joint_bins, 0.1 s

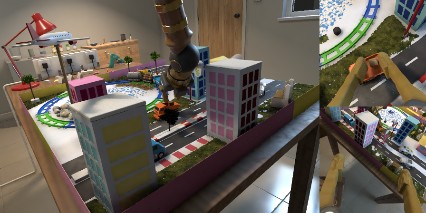R joints 145 43 32 130 24 -13 78, 400 -63 1057, 21 83 -52, 97 -23 4, 100. L joints 123 35 4 102 17 32 147, 566 440 844, 68 26 -69, 38 -92 3, 22. Torso joints 364. Camera -100 371 1077, 92 15 -37, 12 -99 -11

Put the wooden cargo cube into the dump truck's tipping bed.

128 128 128 128 128 128 128 255 139 130 125 141 125 136 128 119 128
